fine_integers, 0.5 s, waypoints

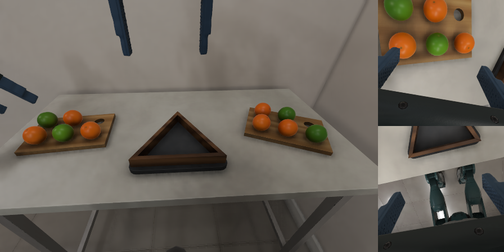R 416 13 314, 0 0 -100, 0 -100 0, 110. L 519 401 164, 38 -37 -85, -18 -93 33, 110. Base. Head -4 38. Camera 116 -5 385, 79 -5 -61, -6 -100 0
41612,1349,31431,31407,0,15,11000,51909,40121,16383,27092,-1574,5822,11000,0,0,0,-624,6579

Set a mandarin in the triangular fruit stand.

41623,1335,31425,31417,2,1,11000,57505,26026,19992,27912,-2832,3640,11000,-9,-6,0,-595,6573
